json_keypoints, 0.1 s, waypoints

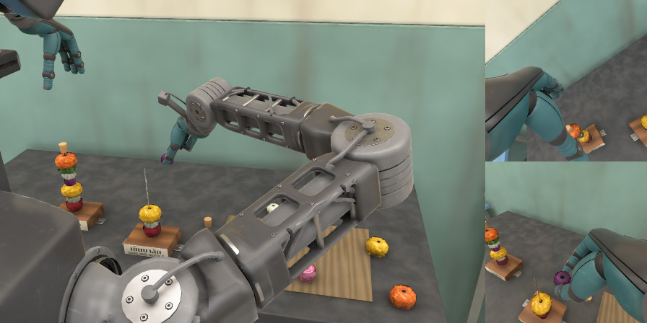R 572 -55 234, -9 49 -87, 98 18 0, 11, tips 15 28 125, 16 63 126, 7 45 65, -10 42 58. L 545 148 414, 0 0 -100, -100 0 0, 96, tips 15 12 123, 21 -106 124, 4 -106 125, -13 -107 122. Base. Camera -303 -411 681, 88 19 -44, 21 -98 -1
{"right": {"points": [582.1, -113.1, 338.1, 556.5, -57.3, 233.8, 586.9, -51.7, 233.9], "thumb": [14.9, 27.9, 124.8], "index": [15.5, 62.9, 126.1], "middle": [6.8, 44.7, 64.5], "ring": [-9.7, 42.0, 57.7]}, "left": {"points": [545.0, 148.3, 534.1, 487.0, 148.2, 414.1, 603.0, 148.2, 414.1], "thumb": [15.1, 12.0, 123.1], "index": [21.1, -105.7, 124.2], "middle": [4.0, -106.2, 125.3], "ring": [-12.5, -106.9, 121.5]}, "base": [0.0, 0.0, 0.000]}

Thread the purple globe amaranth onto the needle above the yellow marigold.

{"right": {"points": [577.9, -97.9, 340.0, 557.3, -41.2, 235.8, 577.0, -37.5, 235.9], "thumb": [15.9, 37.3, 122.8], "index": [16.2, 53.3, 123.2], "middle": [6.7, 44.7, 64.4], "ring": [-9.7, 40.2, 59.0]}, "left": {"points": [545.0, 148.4, 534.1, 487.0, 148.3, 414.1, 603.0, 148.4, 414.1]}, "base": [-0.4, 0.0, 0.000]}
